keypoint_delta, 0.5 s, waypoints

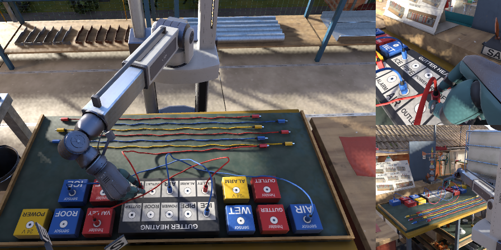R -150 743 374, 53 82 23, 43 -3 -90, 0, tips 15 40 121, 17 64 123, 7 33 70, -8 29 63, -17 31 56. Base. Camera 849, 0 77 64, 100 0 0

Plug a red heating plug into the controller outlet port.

R517501473473499532483499539t502517493i501484496m500500499r500500499l501500501 B500500500
